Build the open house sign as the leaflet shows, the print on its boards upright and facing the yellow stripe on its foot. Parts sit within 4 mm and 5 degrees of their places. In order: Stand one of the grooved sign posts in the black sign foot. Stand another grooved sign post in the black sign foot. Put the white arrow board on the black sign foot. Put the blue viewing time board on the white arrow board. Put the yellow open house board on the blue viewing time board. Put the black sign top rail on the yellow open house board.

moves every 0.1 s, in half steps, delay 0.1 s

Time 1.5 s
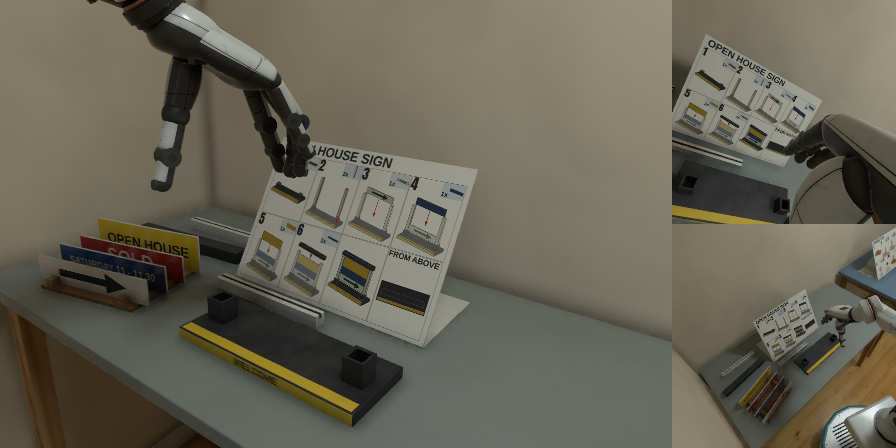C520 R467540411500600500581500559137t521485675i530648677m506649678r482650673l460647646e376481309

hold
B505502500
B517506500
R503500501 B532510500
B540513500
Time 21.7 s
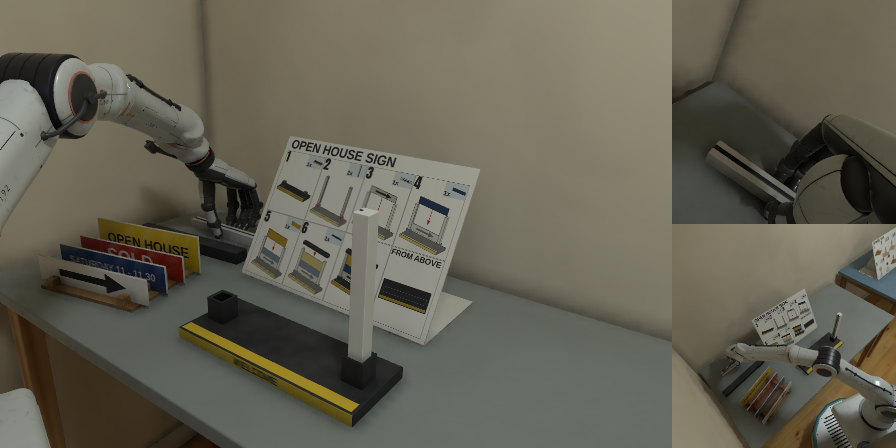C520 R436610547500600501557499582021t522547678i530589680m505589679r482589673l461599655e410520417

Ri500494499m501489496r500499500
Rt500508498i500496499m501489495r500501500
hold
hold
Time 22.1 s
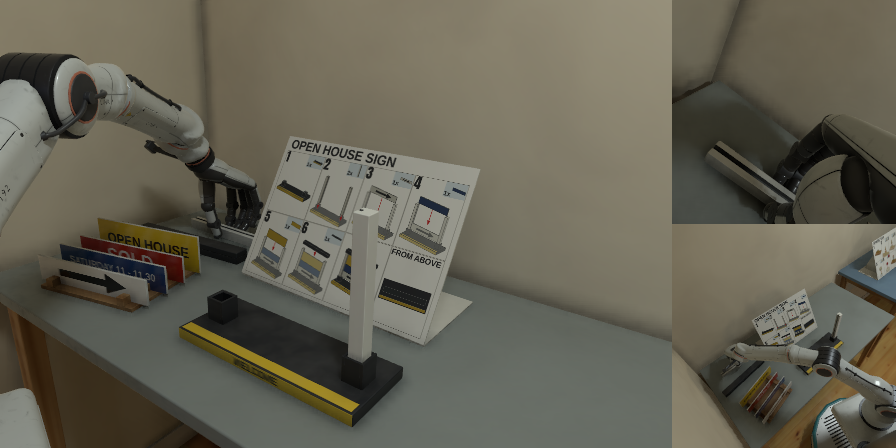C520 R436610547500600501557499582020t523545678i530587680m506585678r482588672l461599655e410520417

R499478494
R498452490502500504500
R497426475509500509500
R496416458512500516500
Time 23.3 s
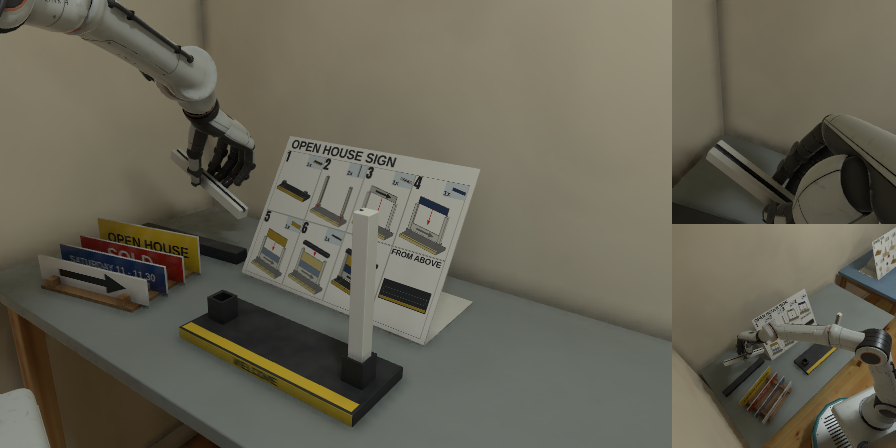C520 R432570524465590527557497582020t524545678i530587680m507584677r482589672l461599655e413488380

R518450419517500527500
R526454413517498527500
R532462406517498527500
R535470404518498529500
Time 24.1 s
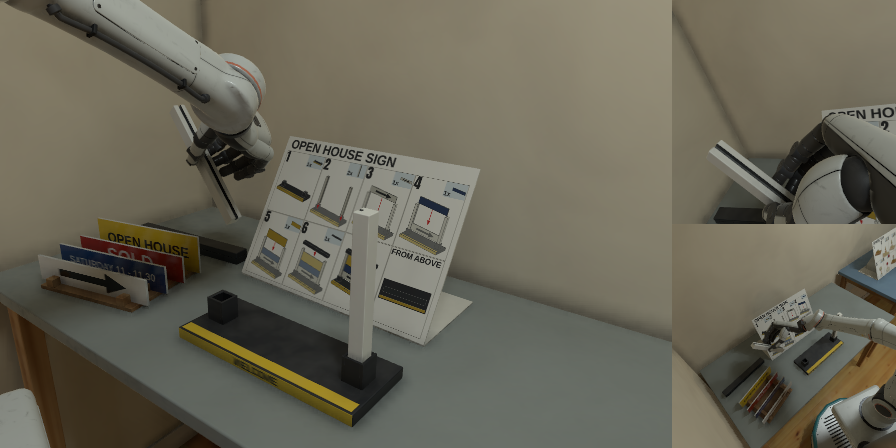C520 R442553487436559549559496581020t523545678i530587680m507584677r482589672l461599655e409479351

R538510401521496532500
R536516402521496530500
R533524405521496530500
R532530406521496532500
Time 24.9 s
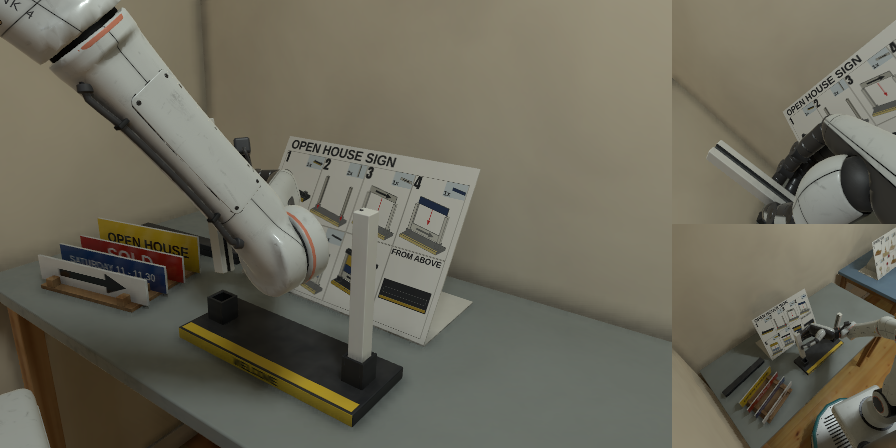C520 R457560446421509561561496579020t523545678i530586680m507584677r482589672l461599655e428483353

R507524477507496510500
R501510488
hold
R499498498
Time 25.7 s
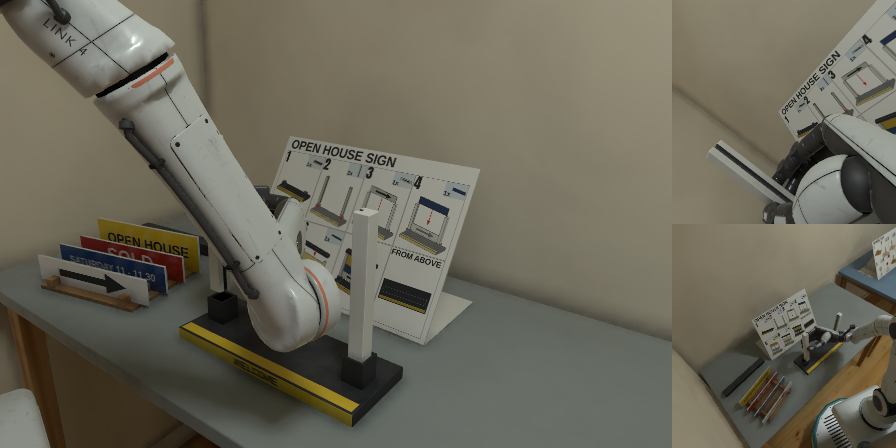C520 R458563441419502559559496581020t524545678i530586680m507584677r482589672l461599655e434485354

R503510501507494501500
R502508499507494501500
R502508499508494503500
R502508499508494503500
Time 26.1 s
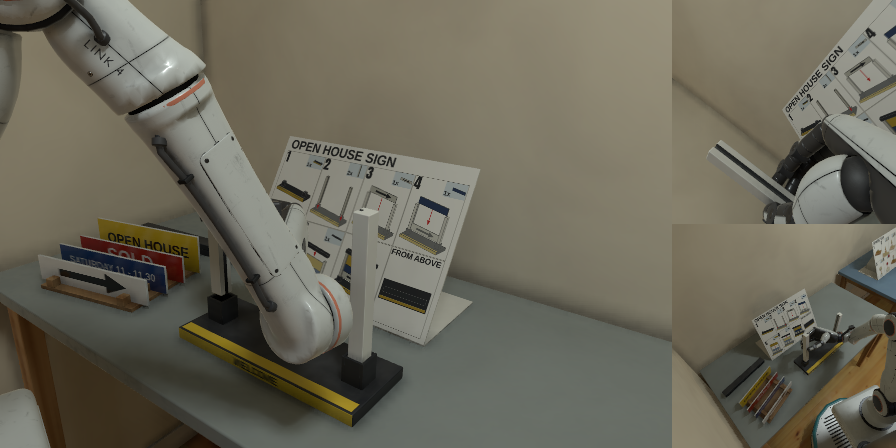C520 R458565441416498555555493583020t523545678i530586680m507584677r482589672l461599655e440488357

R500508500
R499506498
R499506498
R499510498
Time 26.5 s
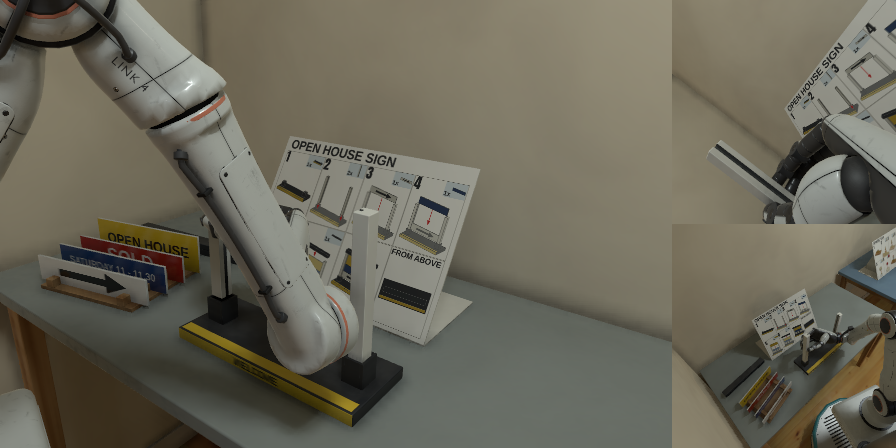C520 R459567441415496553553491584020t523545678i530586680m507584677r482589672l461599655e445491359

R499516498
R499522498
R499526498
R499528498
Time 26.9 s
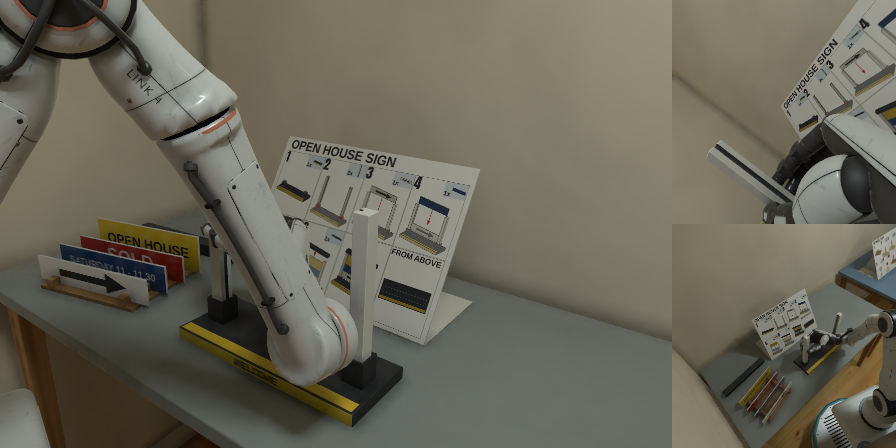C520 R459573441415496553553491584020t523545678i530586680m507584677r482589672l461599655e449494361

R497526499
R497522499
R499518498
R499512498
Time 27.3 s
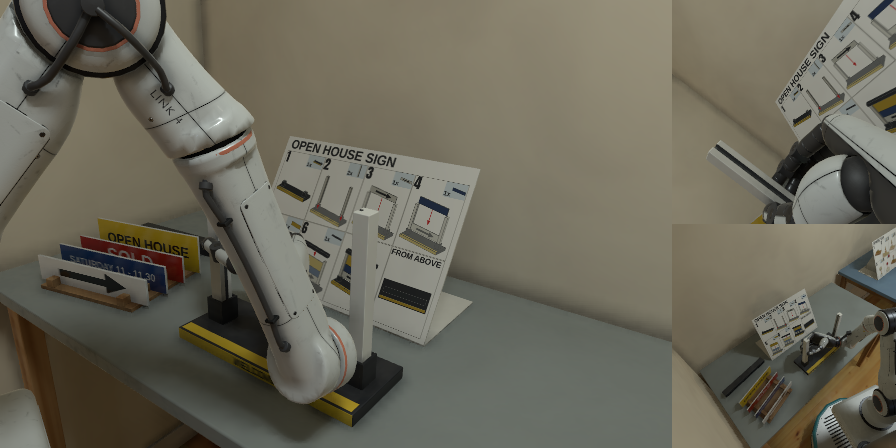C520 R459578441415496553553491584020t523545678i530586680m507584677r482589672l461599655e453497362

hold
hold
Rt499507498i500498499m499502501
R499502498t500502500i500499500m500501501
Rt500499500i500501500m500500499l500501500
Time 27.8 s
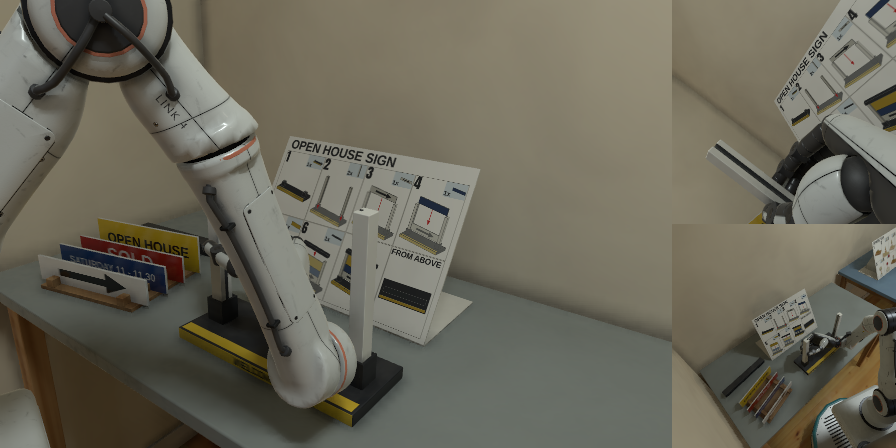C520 R459578441415496553553491584020t524545678i530587680m507585677r482589672l461599655e453497363

Rt500498500m501500499r500502500l500502500
Rt499498500i500502500r500503500l500503500
Rt500498500i500503500m500502500r500503500l500503500
Rt499495499i500506499m500506500r500506500l500505500
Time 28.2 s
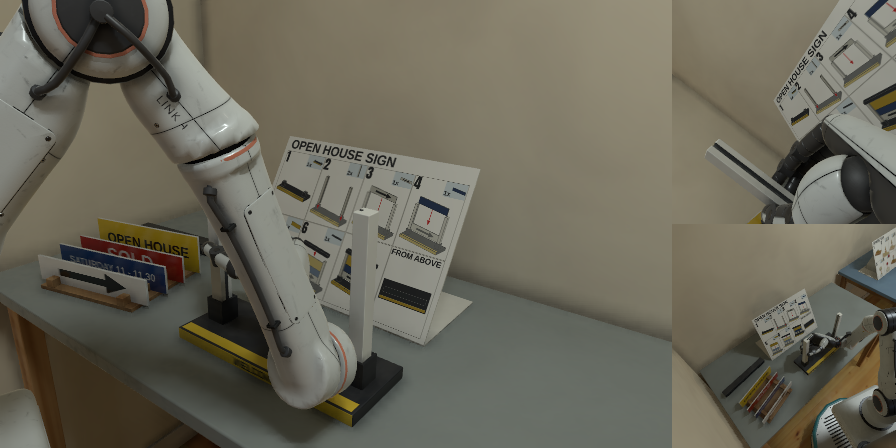C520 R459579441415496553553491584024t525542678i530588680m507586677r482591672l461601655e453497363

Rt498496499i500506499m499508501r500506500l500506500
Rt498498499i499503499m499505501r500503500l500503500
Rt498501499i499500499m499501500r500499500l500499500
R501498497i500498499r500497500l500496500
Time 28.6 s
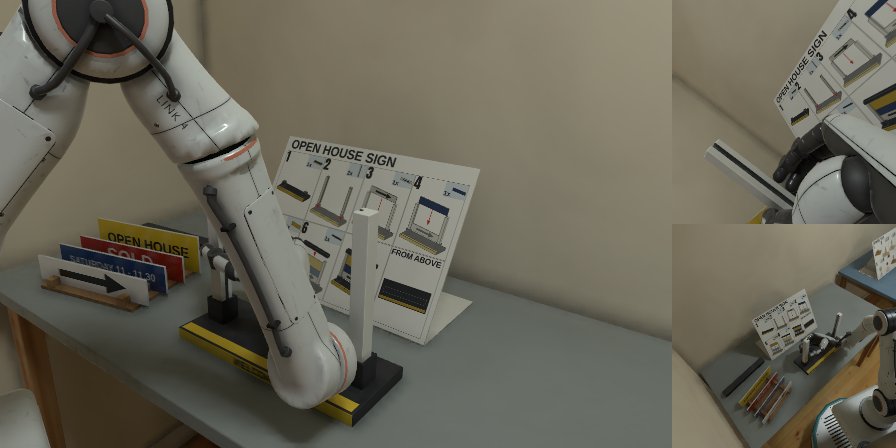C520 R459579441415496553553491584035t523538677i530595679m506593678r482597672l461607655e453497363

R507494490i500499500m500499500r500497500l500496500
R518490483l500496500
R530488475t500501500l500496500
R535488471l500495500
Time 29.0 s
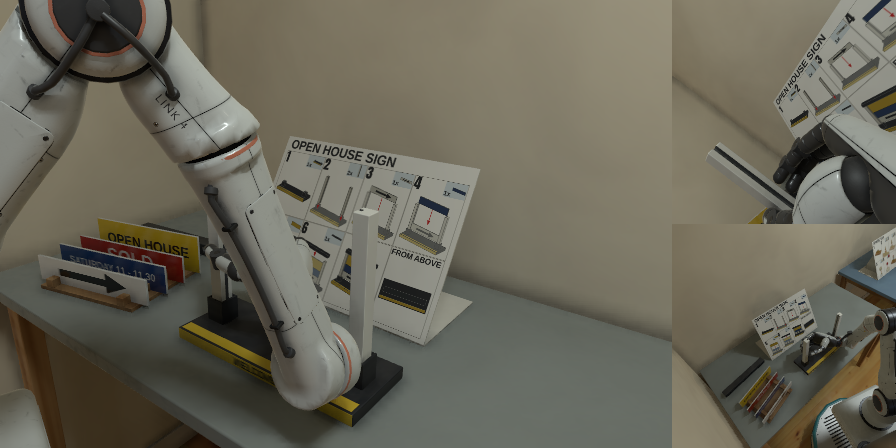C520 R461578440416496553553491584032t522540677i530593678m506592678r482594672l461603655e453497361

R524492480l500496500
Rl500497500
hold
hold
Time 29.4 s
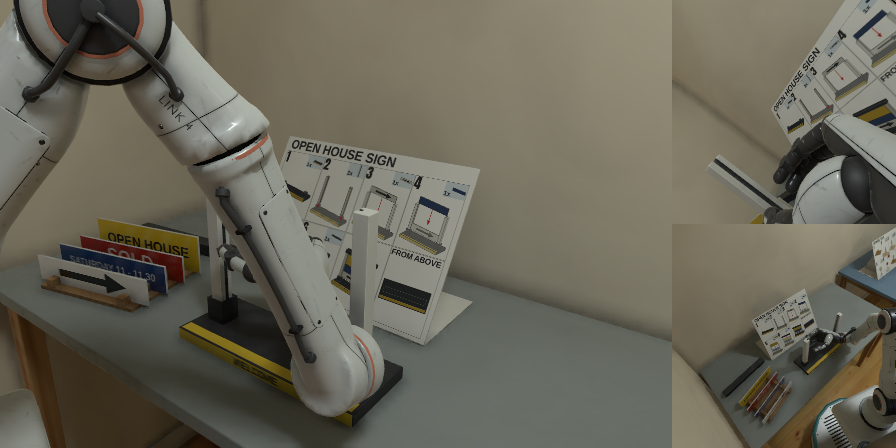C520 R466576436415496553553491584031t522540677i530593678m506592678r482593672l460597655e455497359

hold
hold
hold
R497498499
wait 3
R489484481497500493500t499505500i500494500m500496500r500496500l501495500
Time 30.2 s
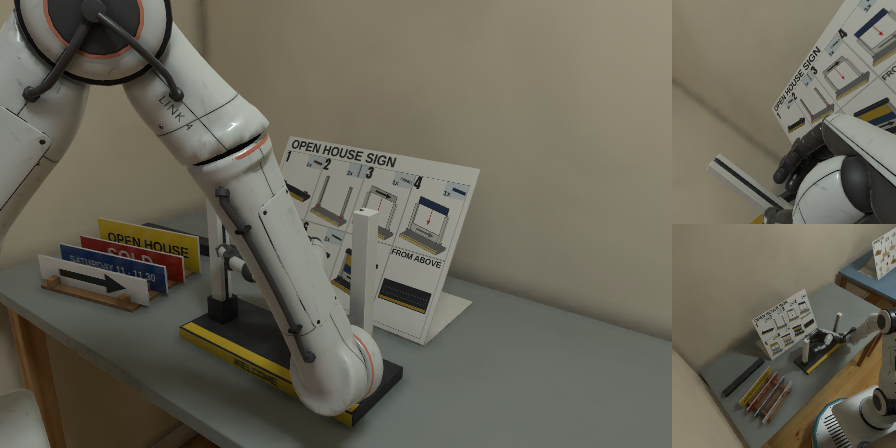C520 R466576436415496553553491584031t522540677i530593678m506592678r482593672l460597655e454497359

R479464464493500485500
R470446450488500479500t500505500i500494500m500495500r500496500l500495500
R465438448486498475500t500505500i500496500m500496500r500496500l500495500
R461432454486496474500t500502499i500498499m499500500r500496500
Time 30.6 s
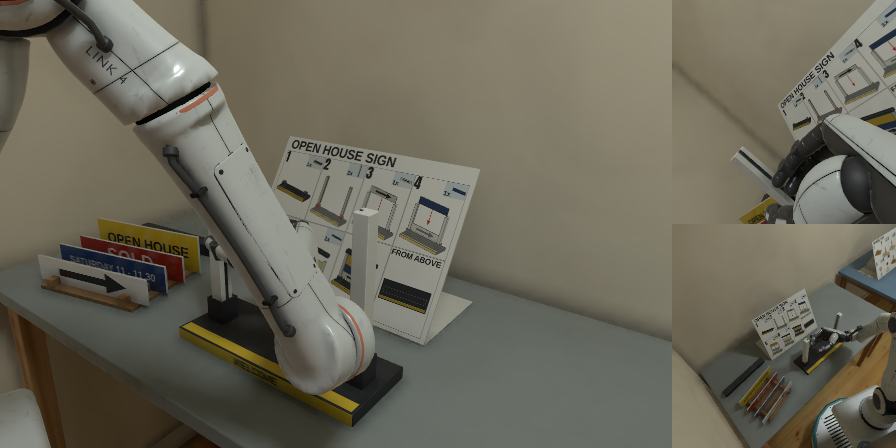C520 R461569428416509553553491584020t521546677i530586678m506587678r482589672l461591655e443489353

R460432466486496474500t501508498i500495499m500498500
R458430480486496474500t500500499i500499500m500501500
R455428494486496474500t500504499i500497499m500498499
R453428504486496474500t500508498i500496498m500497499
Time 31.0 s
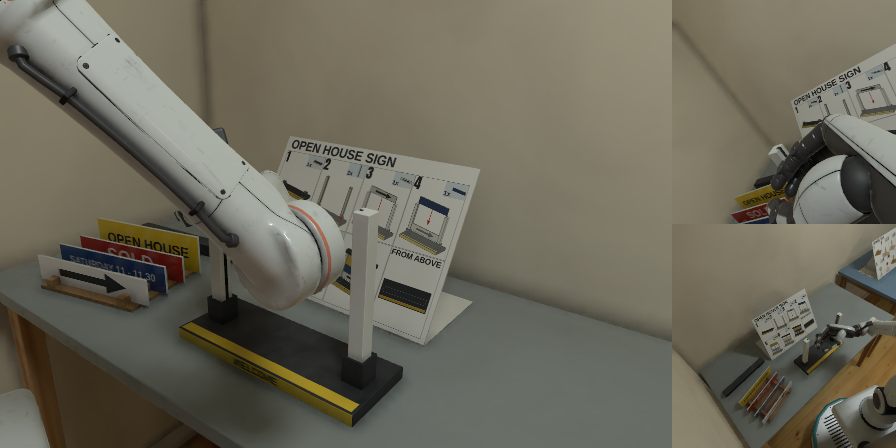C520 R452555421420532550550491586013t522550675i530583678m506586678r482585672l461588655e414479344

R450422521486498474500t501512497i500495498
R445418539484498470500
R443428553484498470500t500502499i500499500
R441438563484498470500t499488503i500506502m500501501
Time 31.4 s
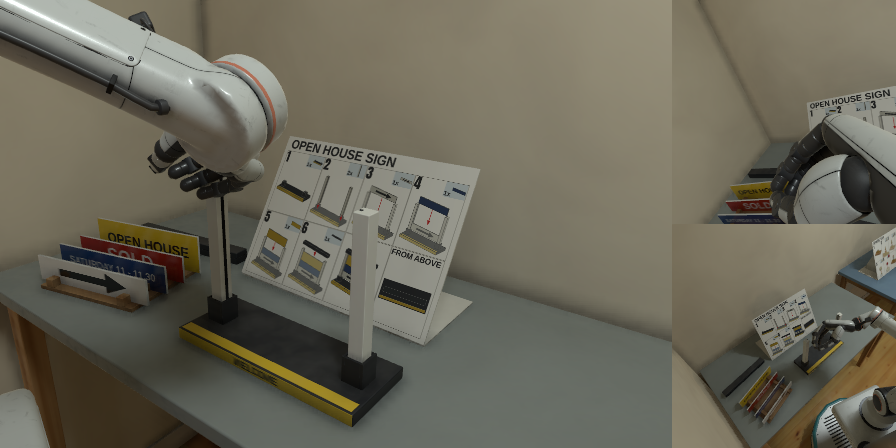C520 R441540427428555543546491588000t523561673i530578676m506583677r482585672l461588655e386480336

R441464563484500470500t499488504
R441492558487500471500
R441514554487500473500
R443530548487502473500
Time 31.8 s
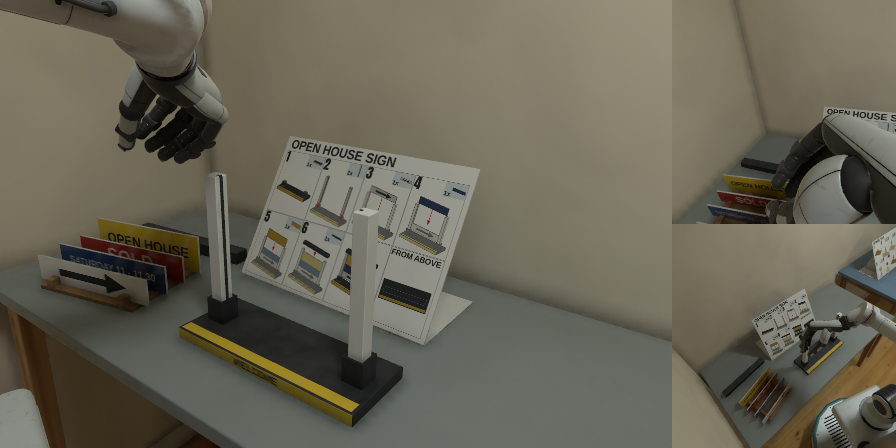C520 R428536440441574533543493590014t521549677i530584678m506584678r482585672l461588655e377484322

R442542547487502473500
R444552546487500473500
R443562544487500473500
R442572542487500473500
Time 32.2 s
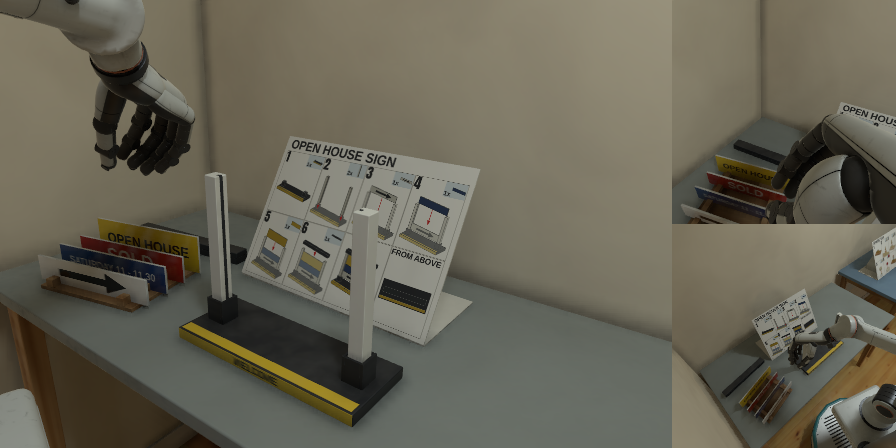C520 R415548451460589522541496591014t521549677i530584678m506584678r482585672l461588655e388485312

R442578542487500473500
R443580539488500475500
R444584537489498476500
R446586536489498476500
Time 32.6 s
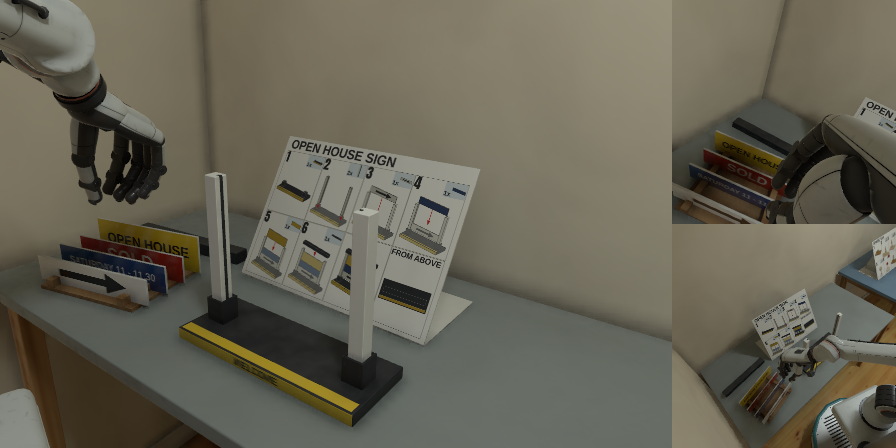C520 R405563458476596514541497591014t521549677i530584678m506584678r482585672l461588655e398482316

R446590536489498476500
R447590533489498476500
R452588529490498478500
R460576523492500484500
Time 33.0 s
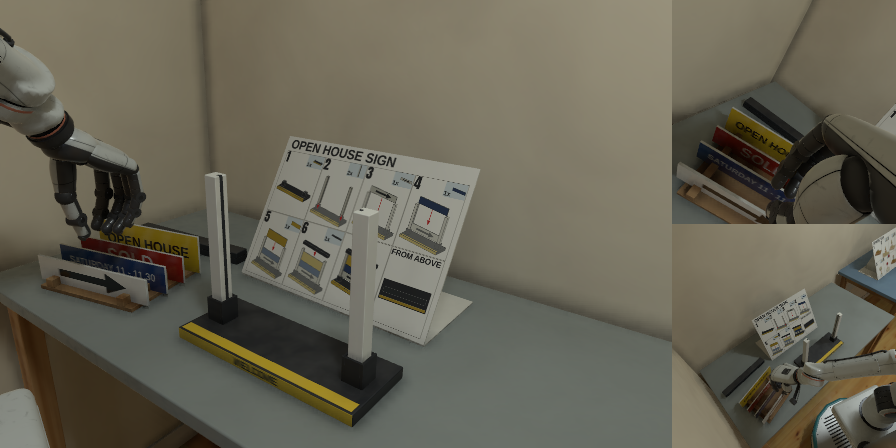C520 R393584466495600504539498592014t521549677i530584678m506584678r482585672l461588655e403478338

R470558516492500488500
R485534507
hold
hold
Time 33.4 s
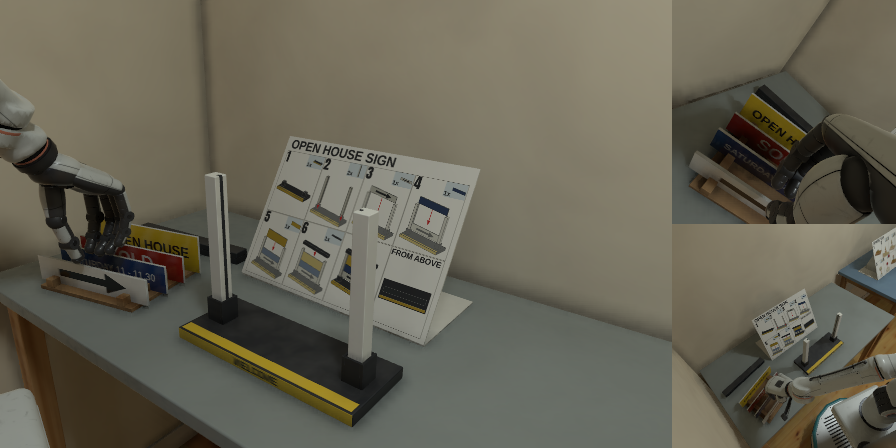C520 R389593469501600500539500592014t521549677i530584678m506584678r482585672l461588655e401478348

R502498499502500499500
R502500499
hold
R501504497
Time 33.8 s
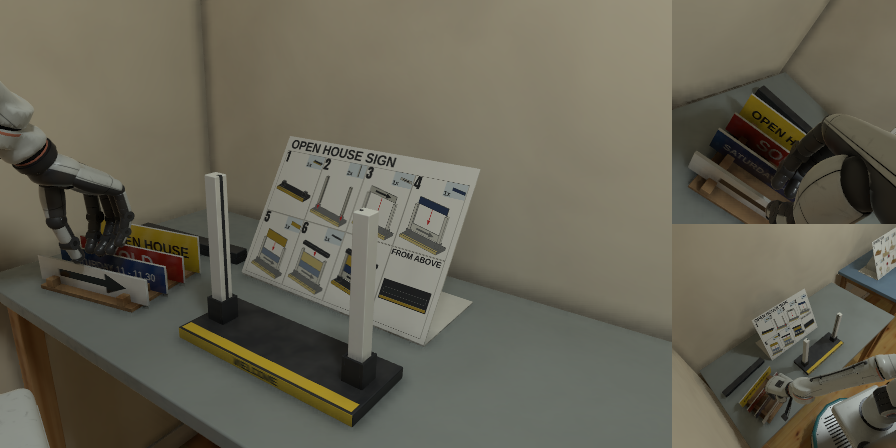C520 R390593469501600501539499592014t521549677i530584678m506584678r482585672l461588655e401478347

R501522497498500501500
R503544497497500503500
R504550498
R502540499
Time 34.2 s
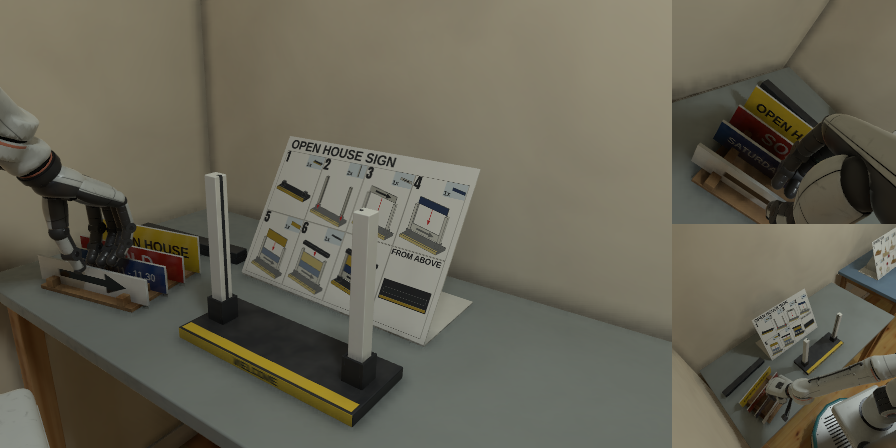C520 R390599468500600499539501592014t521549677i530584678m506584678r482585672l461588655e400479350

R501520497
R501506497
hold
hold
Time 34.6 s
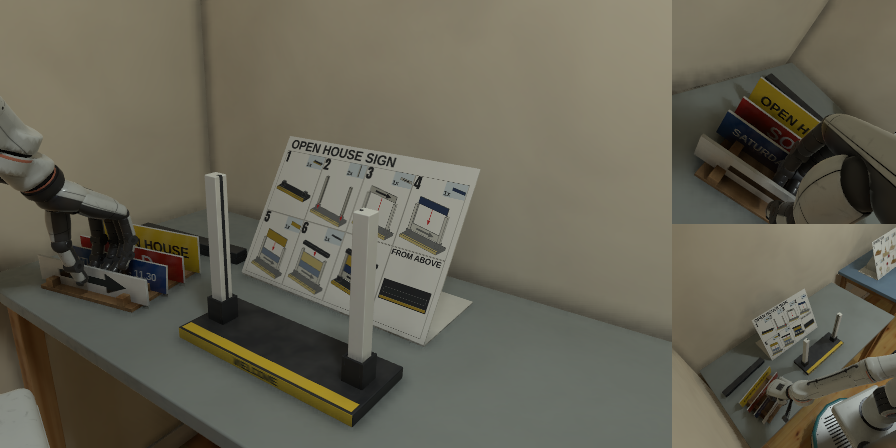C520 R390603469499600500539500592014t521549677i530584678m506584678r482585672l461588655e400479354

hold
hold
R504498498
hold
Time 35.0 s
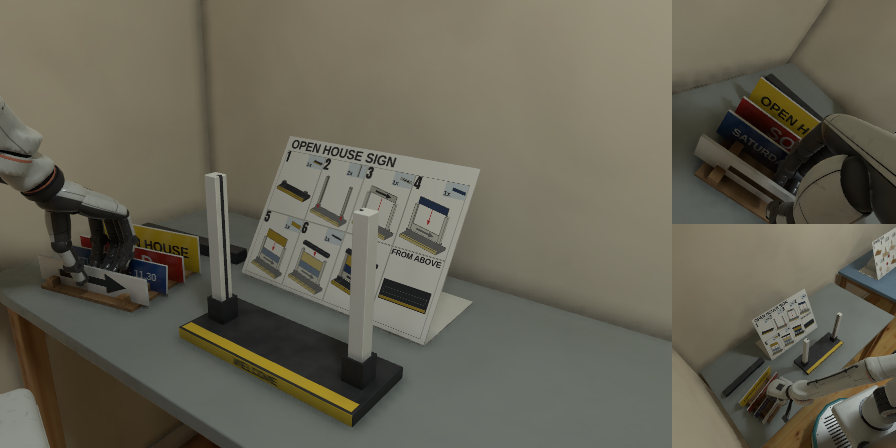C520 R390603468500600500539500592014t521549677i530584678m506584678r482585672l461588655e400479354

hold
hold
hold
hold
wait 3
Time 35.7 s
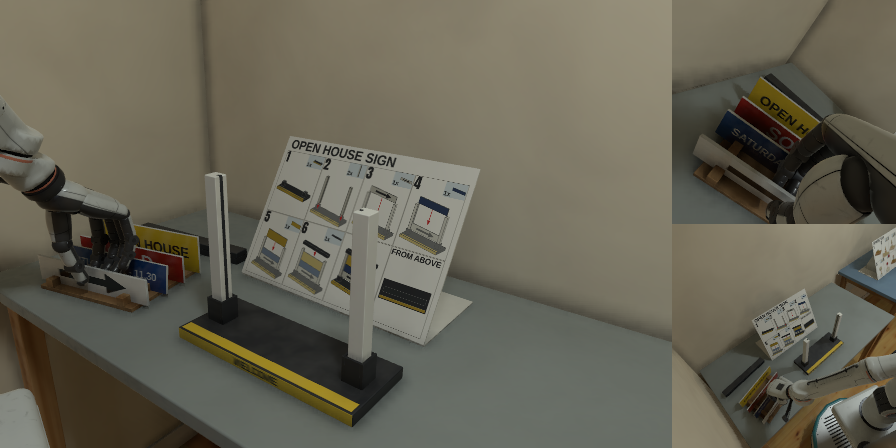C520 R390603468500600500539500592014t521549677i530584678m506584678r482585672l461588655e400479354

hold
hold
hold
hold
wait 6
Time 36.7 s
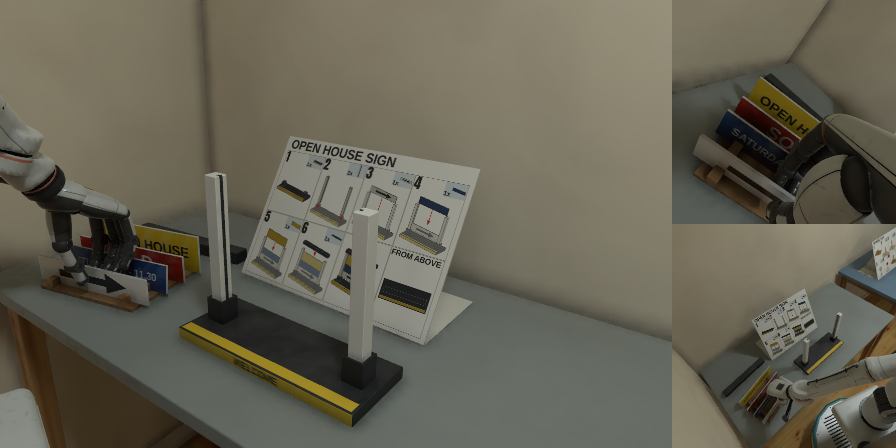C520 R390603468500600500539500592014t521549677i530584678m506584678r482585672l461588655e400479354

hold
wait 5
Rt501513498i500491498m500491498
hold
Ri500491498m500493498
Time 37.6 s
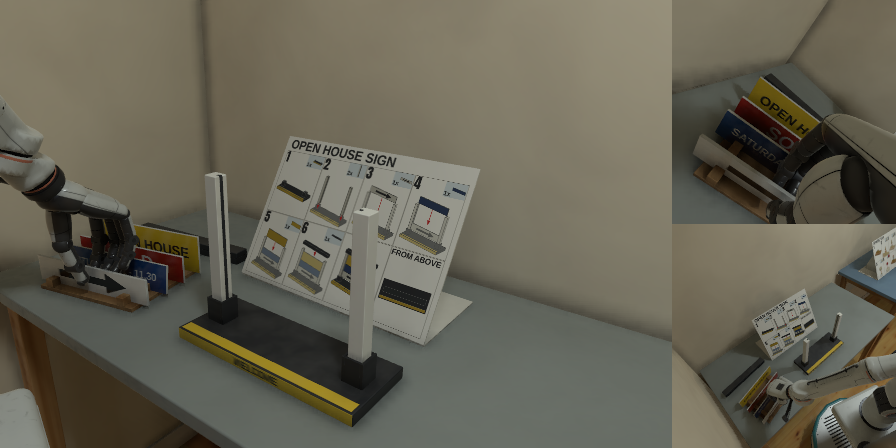C520 R390603468500600500539500592009t522552676i530582677m506581677r482585672l461588655e400479354

Rt501510498i500491498m501492498
Rt502515496i499490497m501490497
Rt503521493i499488495m501490496
Rt503525491i499487495m500488494
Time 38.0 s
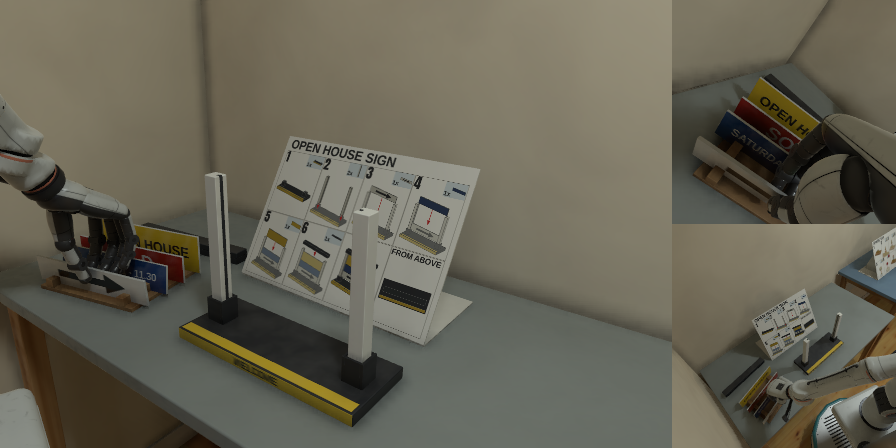C520 R390603469500600500539500592000t522556677i530577677m506577678r482585672l461588655e400479354

Rt503526490
Rt503527489
hold
hold
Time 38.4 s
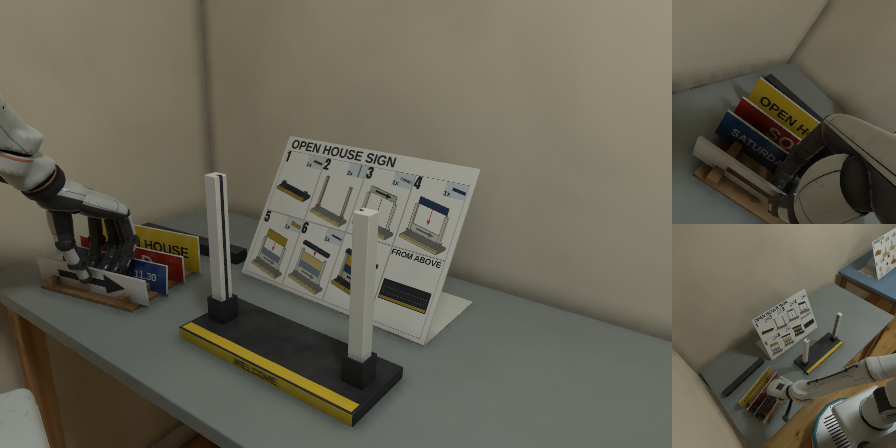C520 R390603469500600500539500592000t522556677i530577677m505577677r482585672l461588655e400479354

hold
R501476497
R505448496500502500500
R517428485500504500500
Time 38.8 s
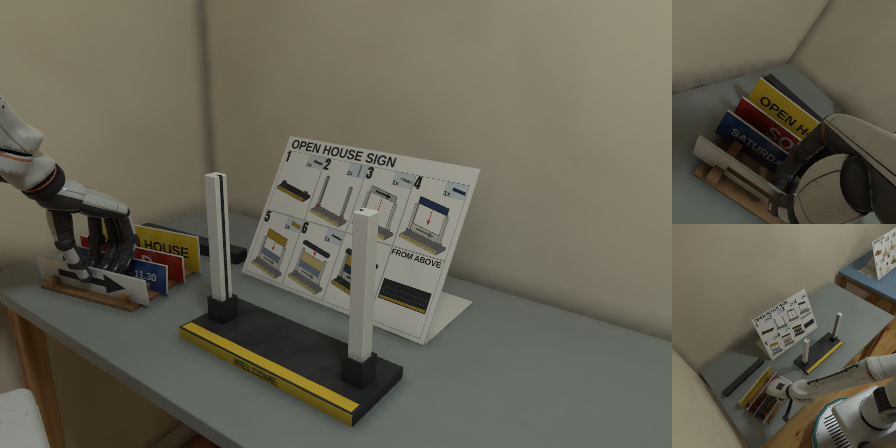C520 R390600468500600500539500592000t522556677i530577677m505577677r482585672l461588655e401479350

R534420473498504501500
R547416463498506501500
R555418457498508501500
R559422455498508501500
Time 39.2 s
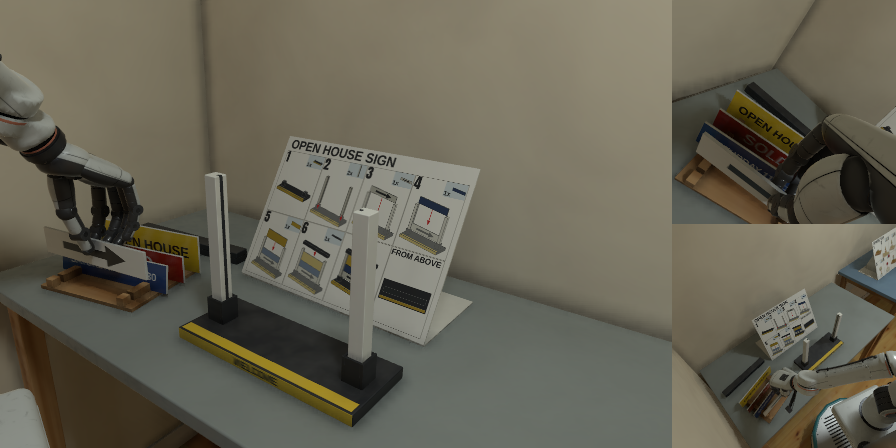C520 R397585463499600500542500591000t522557677i531577678m505576677r482585672l461588655e403478338

R562422454498506501500
R565424455497506499500
R566426456497506499500
R568430456497506499500
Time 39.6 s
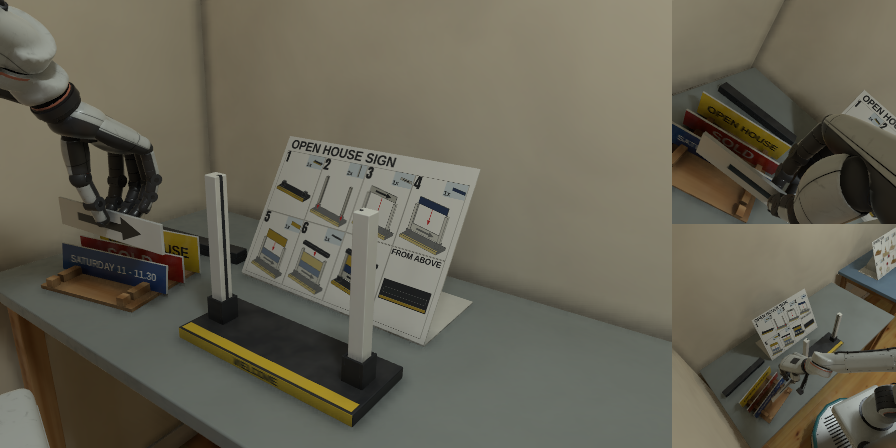C520 R410568453498600500546501589000t522557677i531577678m505576677r482585672l461588655e403481321

R571430454497506499500
R572432456497506499500
R575434457497504499500
R579438457497504499500
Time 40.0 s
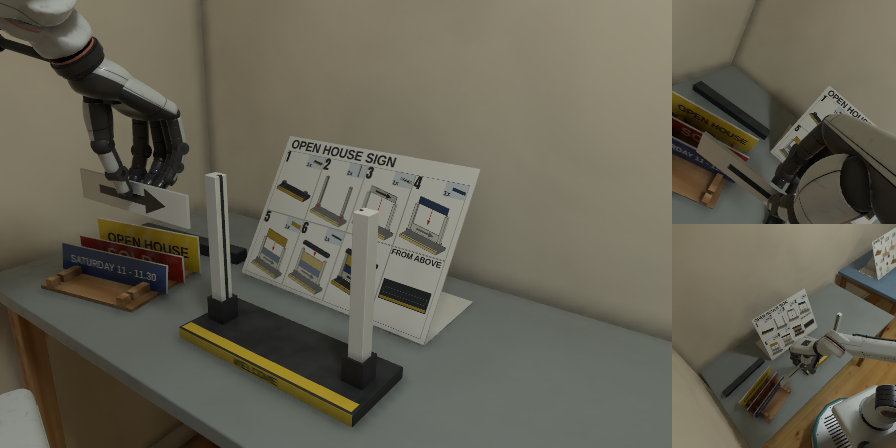C520 R425554444498600500550501587000t522557677i531577678m505576677r482585672l461588655e397484311

R584440457497504499500
R587446460497504499500
R590452461497504499500
R595460463497504499500
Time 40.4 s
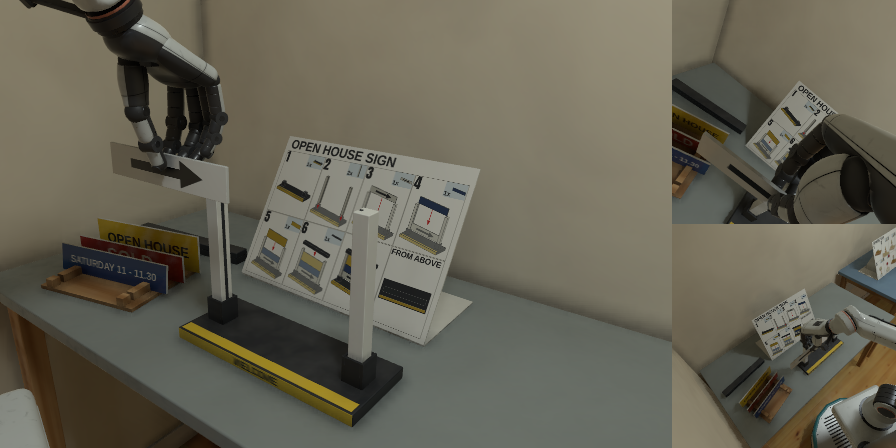C520 R442541435497600499552502585000t522557677i531577678m505576677r482585672l461588655e388485311

R599468467497504499500
R606478471497504499500
R604484472497504499500
R598488474499504498500
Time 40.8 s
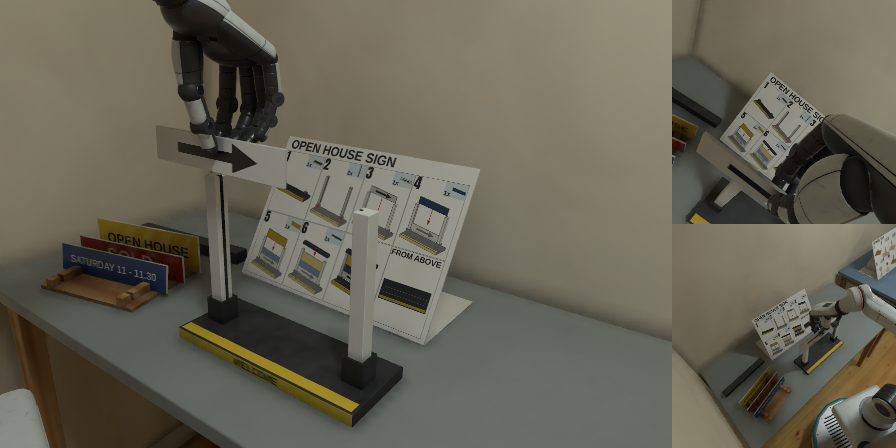C520 R463534428496600498554503584000t522557677i531577678m505576677r482585672l461588655e384482321

R585492478499504498500
R565504483499504498500
R545512488
R523510494
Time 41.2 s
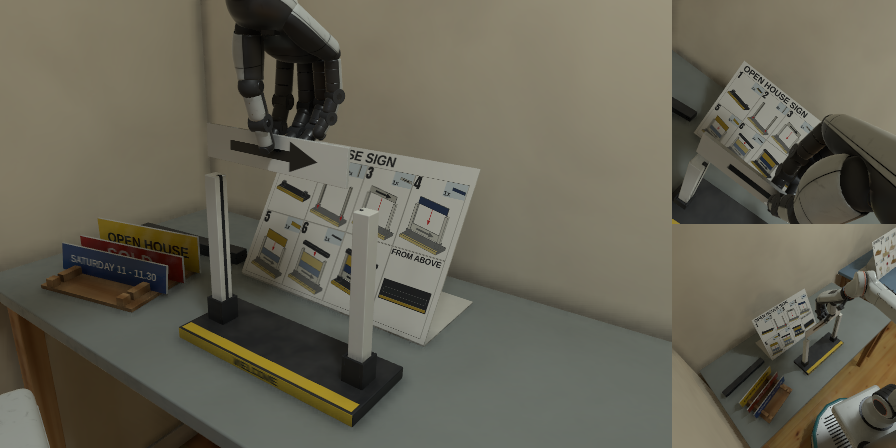C520 R481533423496600498556504583000t522557677i531577678m505576677r482585672l461588655e389480331

hold
hold
hold
R499500498
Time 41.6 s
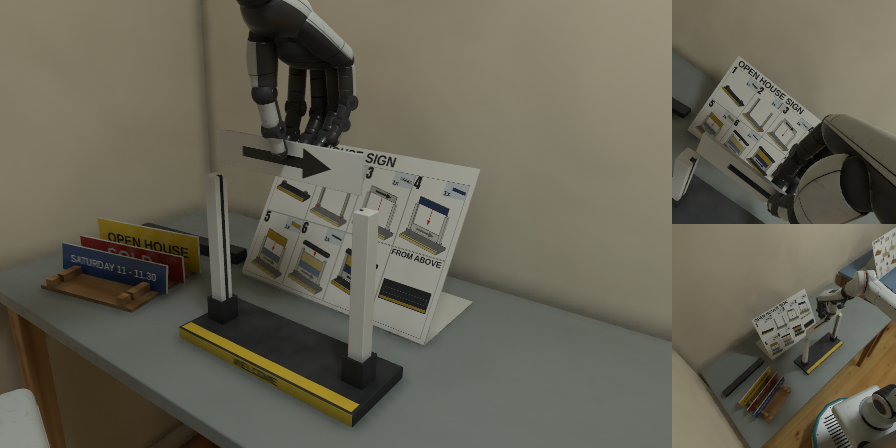C520 R484534423497600498556504583000t522557677i531577678m505576677r482585672l461588655e390480332

hold
R497502499
hold
hold
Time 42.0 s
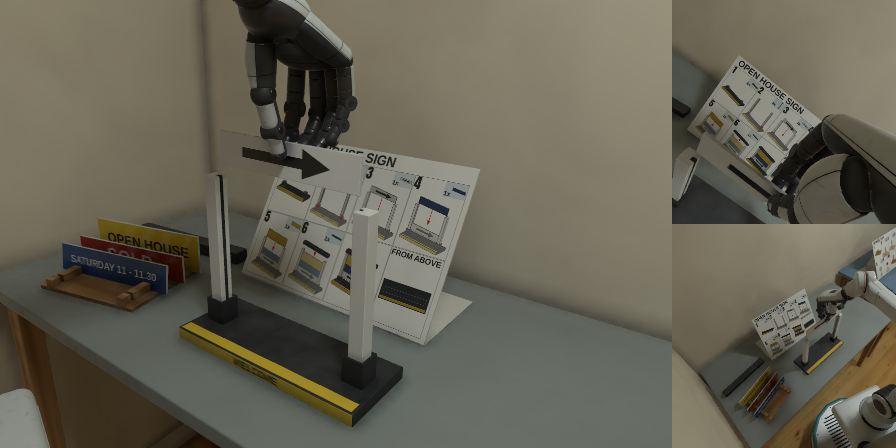C520 R484534423497600498556504583000t522557677i531577678m505576677r482585672l461588655e389480332

hold
R500504496502498499500
R499510494503496497500
R497512495505496496500
R498510496505496497500
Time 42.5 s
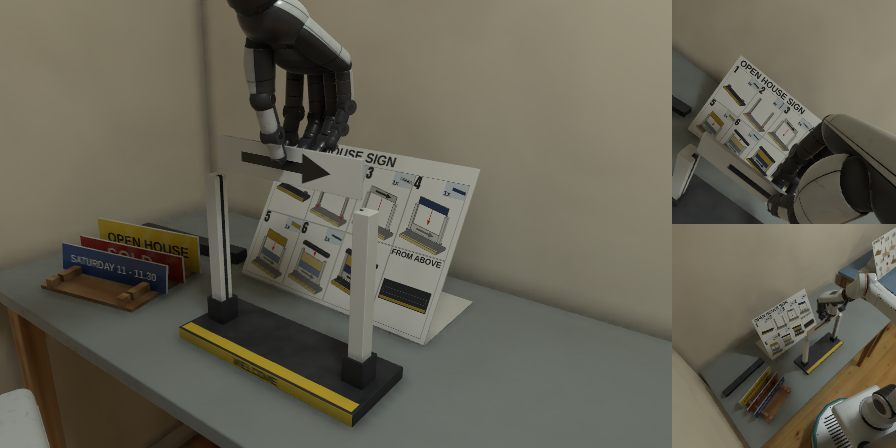C520 R483536422499600500554501584000t522557677i531577678m505576677r482585672l461588655e388480331

R498510496504496498500
R499510498
R500508500
R502510499
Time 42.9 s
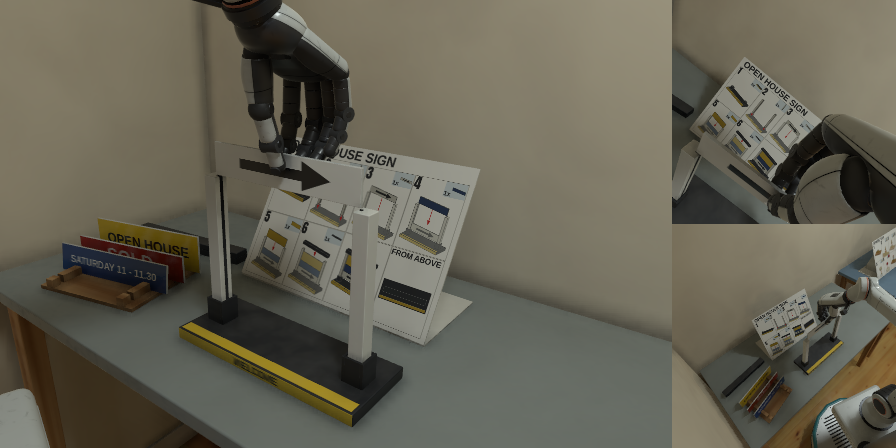C520 R483538422499600501553499585000t522557677i531577678m505576677r482585672l461588655e387480331

R499516498
R499518498
R499510498
hold
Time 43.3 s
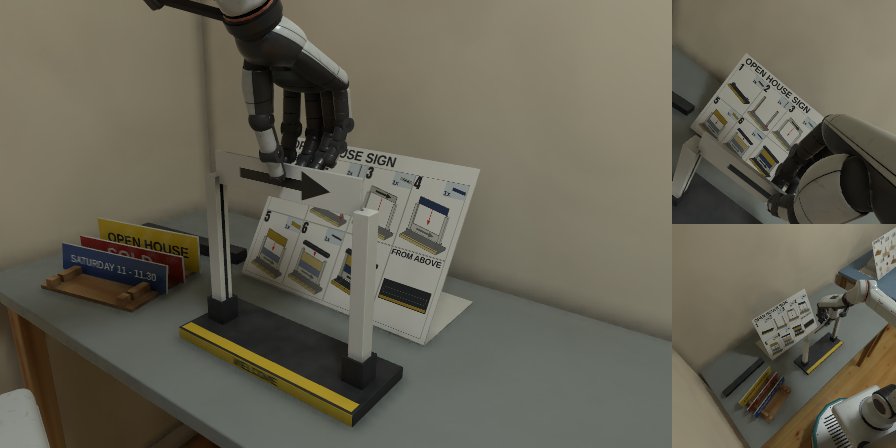C520 R483542422499600501553499585000t522557677i531577678m505576677r482585672l461588655e387480331

hold
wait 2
R499524498
R499550498
R502574499
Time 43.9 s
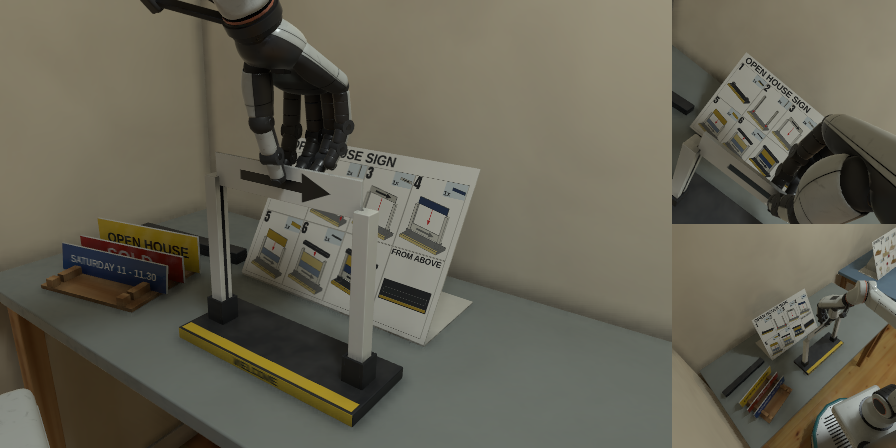C520 R483544422499600501553499585000t522557677i531577678m505576677r482585672l461588655e386480331

R502588499
R499600498
R498600496
R498598496
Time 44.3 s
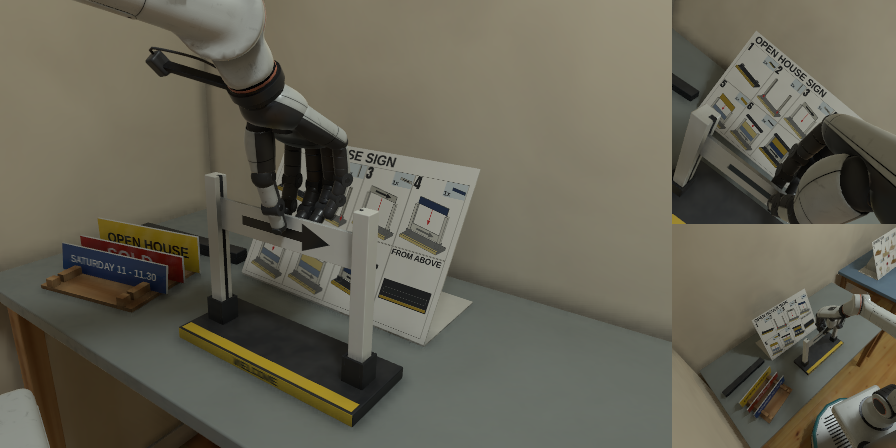C520 R483565422499600501553500585000t522557677i531577678m505576677r482585672l461588655e389480333

R499596498
R501578497
R501562497
R499548498
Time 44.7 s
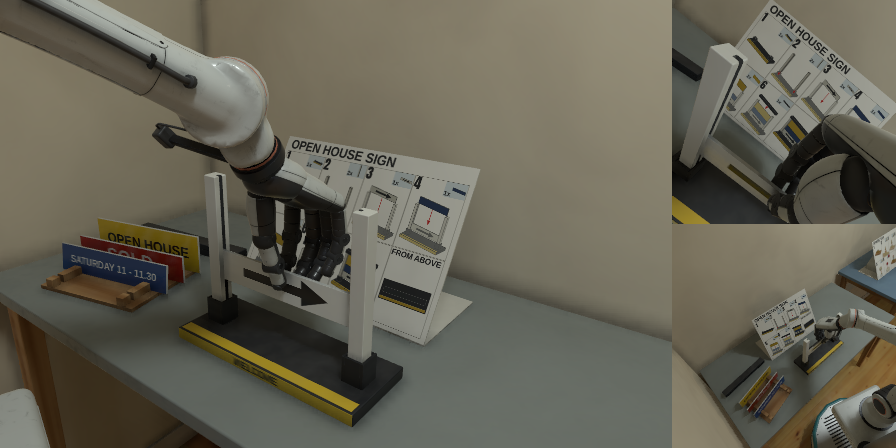C520 R484584422499600501553500585000t522557677i531577678m505576677r482585672l461588655e395479336

R499536498
R499518498500500500500
hold
hold
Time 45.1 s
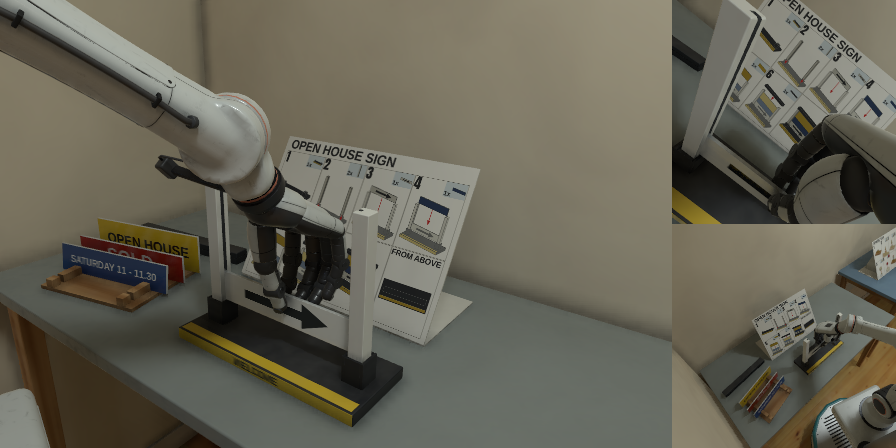C520 R484590422499600501553500585000t522557677i531577678m505576677r482585672l461588655e396478338

Rt499504499i499495498m501498499
R500500500t500501499i500498499m500499499
Rt500500499i500501500m500501500r500501500
Rt500500499i500501500r500502500l500502500
